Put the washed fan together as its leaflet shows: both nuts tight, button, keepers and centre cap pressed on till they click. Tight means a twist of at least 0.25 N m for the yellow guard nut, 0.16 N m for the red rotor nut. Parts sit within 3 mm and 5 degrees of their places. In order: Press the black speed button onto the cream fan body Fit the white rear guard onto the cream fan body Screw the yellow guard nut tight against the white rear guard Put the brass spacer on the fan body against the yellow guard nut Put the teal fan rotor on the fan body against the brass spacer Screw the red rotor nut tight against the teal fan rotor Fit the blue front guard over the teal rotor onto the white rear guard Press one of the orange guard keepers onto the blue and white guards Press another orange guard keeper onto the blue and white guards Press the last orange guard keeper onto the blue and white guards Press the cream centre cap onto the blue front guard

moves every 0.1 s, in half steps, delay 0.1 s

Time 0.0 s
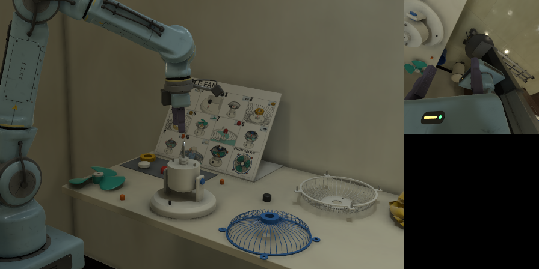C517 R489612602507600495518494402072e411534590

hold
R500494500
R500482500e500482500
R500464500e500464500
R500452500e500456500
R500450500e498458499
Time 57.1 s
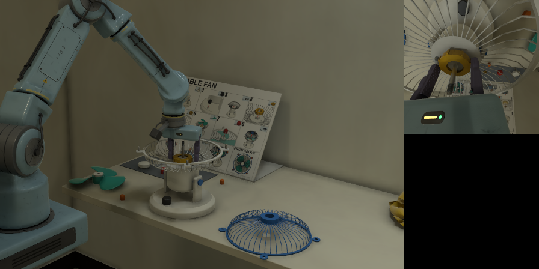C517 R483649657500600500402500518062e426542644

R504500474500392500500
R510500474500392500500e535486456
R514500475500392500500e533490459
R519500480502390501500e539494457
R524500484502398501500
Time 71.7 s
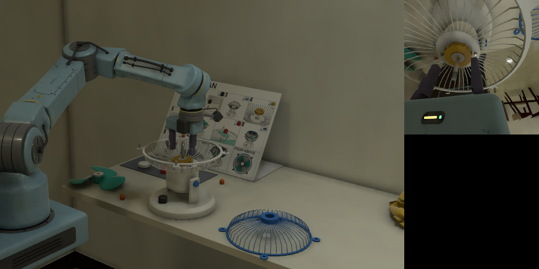C517 R495641651500600499575499434062e417583675

R500460504501492498500
R499474508501480498500
R498486516501462498500
R497492525501442496500
R494496532500422496500e481468488
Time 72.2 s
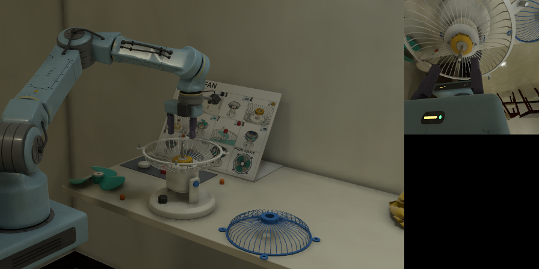C517 R495631653501600500584499446062e415574672

R493496538498406495500e483464484
R494498541498402495500e487460480
R494498543498400495471
R494500543495398496500
R494502541493398495500
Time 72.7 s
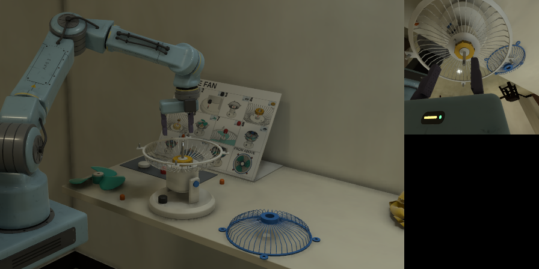C517 R494631663506600501596494529061e411563667

R494502541493398495500
R493502540493400495500e504472478
R493502540493398495500e508476480
R493502540493398497500e513476479
R494502541493398497500e514478480
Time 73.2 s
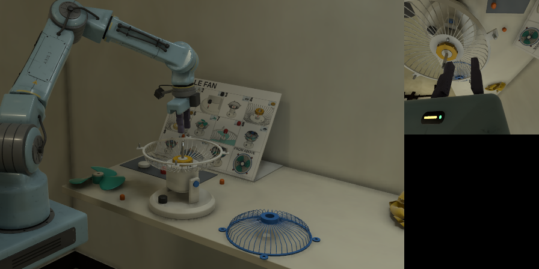C517 R492631674509600502531496595033e412554660

R494506541491400494500
R495508535493414495500
R497506529493426495500
R499504523495442496500
R497504518497456497500
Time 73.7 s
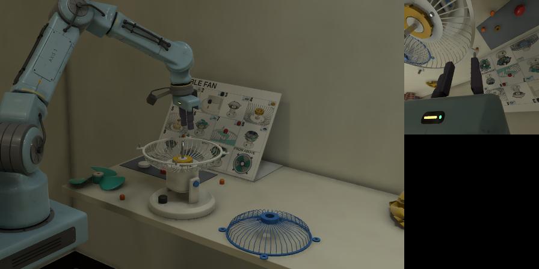C517 R491633684510599503448503585033e416550655

R499504514497464497500
R499504513497466497500
R499508519495454496500
R501510524493436495500e512504498
R501516530490418492500
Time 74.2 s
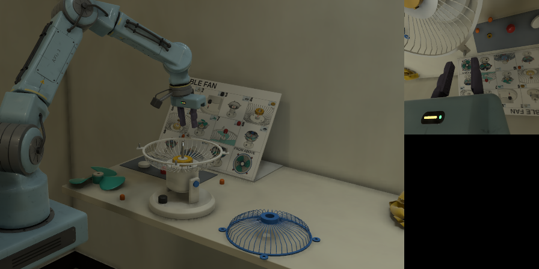C517 R491634689512599503419508557033e419549654

R501520535489406489500
R503524536487400489500
R504528534488402487500
R504534532487402484500
R503538529486404481500e515514506
